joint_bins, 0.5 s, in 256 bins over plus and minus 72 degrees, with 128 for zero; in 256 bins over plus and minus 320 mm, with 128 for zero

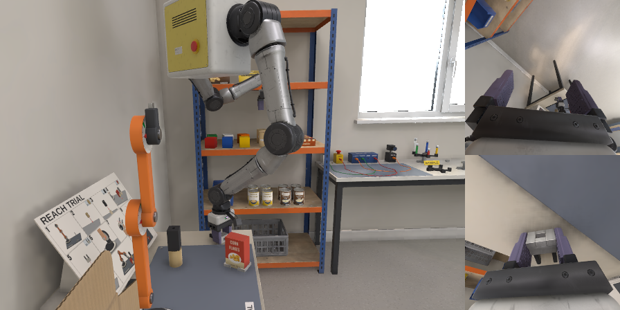R joints 1 21 -106 73 -5 -53 11, -40 -110 4, -1 0 -100, -99 -12 1, 42. L joints 41 22 -36 95 43 -115 39, 542 187 455, 0 0 -100, 0 -100 0, 94. Torso joints 673. Base. Camera -658 -903 536, 64 74 -21, 76 -65 -2

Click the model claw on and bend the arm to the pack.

131 139 126 159 128 108 127 84 128 128 128 128 128 128 128 255 128 128 128 128
